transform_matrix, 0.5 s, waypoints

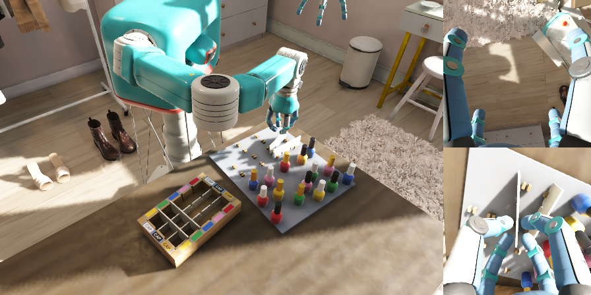R 436 -155 82, 0 0 -100, 49 -87 0, 18, tips 0 -15 123, 16 0 123, 0 16 124, -16 0 123. L 476 194 302, 0 0 -100, 0 -100 0, 126, tips 0 73 123, 73 0 123, 0 -73 123, -73 0 123. Base. Camera 518 -907 692, -25 69 -68, 94 33 -1
right matrix: 0.872 0.490 -0.004 0.436 0.490 -0.872 -0.003 -0.155 -0.005 0.001 -1.000 0.082; gripper: 0.018; thumb: 0.000 -0.015 0.123; index: 0.016 0.000 0.123; middle: 0.000 0.016 0.124; ring: -0.016 0.000 0.123
left matrix: 1.000 0.000 -0.002 0.476 0.000 -1.000 0.000 0.194 -0.002 0.000 -1.000 0.302; gripper: 0.126; thumb: 0.000 0.073 0.123; index: 0.073 0.000 0.123; middle: 0.000 -0.073 0.123; ring: -0.073 0.000 0.123
base: 0.000 0.000 0.000

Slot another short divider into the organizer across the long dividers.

right matrix: 0.889 0.458 0.004 0.438 0.458 -0.889 0.001 -0.151 0.003 0.001 -1.000 0.068; gripper: 0.017; index: 0.015 0.000 0.123; middle: 0.000 0.015 0.123; ring: -0.016 0.000 0.124
left matrix: 1.000 0.000 -0.001 0.476 0.000 -1.000 0.001 0.194 -0.001 -0.001 -1.000 0.302
